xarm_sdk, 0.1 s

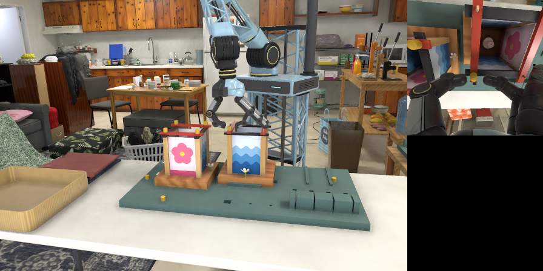R 694 265 232, -2 5 -100, -47 88 5, 31, tips 0 -29 157, 30 122 159, 0 26 160, -30 124 157. Base. Camera 1642 988 542, -71 -64 -27, -66 75 -3
arm.set_servo_cartesian([693.7, 265.0, 231.6, 177.0, 0.4, -152.1])
arm.set_gripper_position(175)
arm.move_thumb(0.0, -28.6, 157.4)
arm.move_index(30.3, 122.4, 159.1)
arm.move_middle(0.0, 26.2, 160.1)
arm.move_ring(-30.3, 124.3, 157.4)
base.move(0.0, 0.0, 0.0)

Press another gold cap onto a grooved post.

arm.set_servo_cartesian([696.9, 264.4, 235.4, 177.0, 0.4, -153.1])
arm.set_gripper_position(156)
arm.move_thumb(0.0, -28.4, 157.5)
arm.move_index(30.3, 124.8, 156.8)
arm.move_middle(0.0, 23.2, 159.1)
arm.move_ring(-30.3, 123.3, 157.4)
base.move(0.1, 0.0, 0.0)
